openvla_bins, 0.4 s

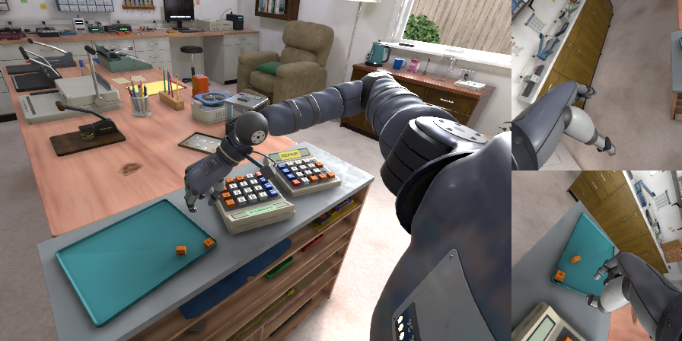R -127 83 653, -22 68 70, -81 27 -52, 17, tips 15 25 124, 16 69 125, 6 44 74, -10 40 66, -21 39 59. L -271 202 102, -6 84 55, 98 15 -13, 96, tips 15 12 123, 21 -106 124, 4 -106 125, -13 -107 122, -28 -104 102. Base. Camera 534, 6 -83 -55

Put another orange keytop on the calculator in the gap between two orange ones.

116 147 110 147 157 162 42 128 129 128 128 128 128 128 128 128 128 128 128 128 128 128 128 128 128 128 128 128 255 128 128 128 128 128 128 128 128 128 128 128 128 128 128 128 128 128 128
